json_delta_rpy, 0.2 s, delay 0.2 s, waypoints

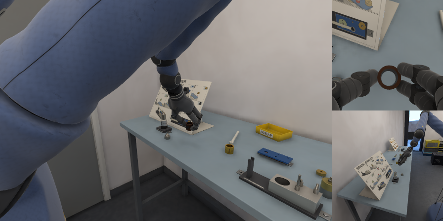R 712 -77 100, 53 13 -84, 23 -97 0, 26, tips 0 -25 176, 15 24 178, -15 25 178. Base. Camera 140 -574 389, 63 72 -28, 74 -67 -3

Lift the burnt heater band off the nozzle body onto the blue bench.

{"arm": {"position": {"x": -0.9, "y": -0.4, "z": -57.9}, "rotation": {"roll": -0.4, "pitch": -0.4, "yaw": 0.9}, "grip": 0.08, "thumb": {"thumb_x": 0.0, "thumb_y": 9.7, "thumb_z": -2.9}, "index": {"index_x": 0.0, "index_y": -6.7, "index_z": -2.1}, "middle": {"middle_x": 0.0, "middle_y": -7.2, "middle_z": -2.3}}, "base": {"forward": -0.7, "left": -0.2, "turn_left": 0.0}}
